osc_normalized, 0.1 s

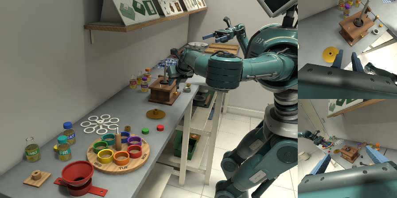R 366 -307 310, 67 71 -21, 72 -69 -4, 110. L 449 131 172, 42 -50 -75, -77 -64 0, 27. Base. Camera 167 1106 547, 35 -84 -42, -92 -39 1

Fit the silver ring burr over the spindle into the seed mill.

[0.040, 0.047, -0.131, -0.080, 0.073, 0.021, -1.00, 0.000, 0.000, 0.000, 0.000, 0.000, 0.000, 0.51, 0.000, 0.000, 0.000]
